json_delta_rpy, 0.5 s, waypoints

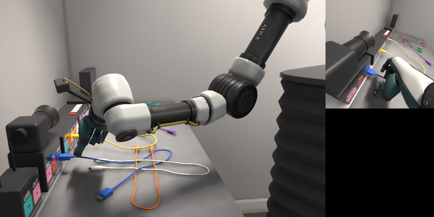R 510 -451 851, 38 -22 -90, -45 -89 3, 18, tips 17 24 106, 17 72 108, 6 43 74, -10 41 65, -22 40 58. Base. Camera 706 177 1132, -58 -77 -26, -80 60 0

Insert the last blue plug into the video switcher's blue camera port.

{"arm": {"position": {"x": -42.3, "y": 92.4, "z": -4.3}, "rotation": {"roll": 0.5, "pitch": -2.3, "yaw": 33.5}, "grip": 0.18, "thumb": {"thumb_x": -0.2, "thumb_y": -0.3, "thumb_z": 0.0}, "index": {"index_x": 0.1, "index_y": -1.7, "index_z": -0.8}, "middle": {"middle_x": 0.0, "middle_y": 0.0, "middle_z": 0.2}, "ring": {"ring_x": -0.1, "ring_y": 0.2, "ring_z": 0.0}, "little": {"little_x": 0.9, "little_y": -1.1, "little_z": 1.4}}}
